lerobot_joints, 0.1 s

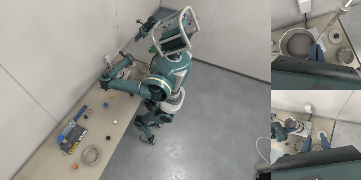R joints 74 84 -52 132 -90 75 24, 408 -281 333, 52 25 -82, 42 -91 -1, 30. L joints 86 13 -98 109 -129 67 69, 439 -87 177, 46 -34 -82, -58 -81 1, 4. Torso joints 395. Base. Camera -27 731 1085, 22 -55 -81, -90 -43 4
{"right_j1.pos": 73.9, "right_j2.pos": 84.2, "right_j3.pos": -52.0, "right_j4.pos": 131.7, "right_j5.pos": -89.9, "right_j6.pos": 74.8, "right_j7.pos": 23.8, "right_grip.pos": 28, "left_j1.pos": 86.2, "left_j2.pos": 13.2, "left_j3.pos": -97.9, "left_j4.pos": 108.7, "left_j5.pos": -128.7, "left_j6.pos": 67.4, "left_j7.pos": 69.2, "left_grip.pos": 3, "t1.pos": 394.8, "forward.pos": 0.0, "left.pos": 0.0, "turn_left.pos": 0.0}

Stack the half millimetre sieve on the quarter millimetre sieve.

{"right_j1.pos": 73.9, "right_j2.pos": 84.2, "right_j3.pos": -52.0, "right_j4.pos": 131.7, "right_j5.pos": -89.9, "right_j6.pos": 74.8, "right_j7.pos": 23.8, "right_grip.pos": 28, "left_j1.pos": 85.3, "left_j2.pos": 13.0, "left_j3.pos": -98.4, "left_j4.pos": 106.9, "left_j5.pos": -129.6, "left_j6.pos": 66.3, "left_j7.pos": 68.3, "left_grip.pos": 0, "t1.pos": 394.8, "forward.pos": 0.0, "left.pos": 0.1, "turn_left.pos": 0.0}
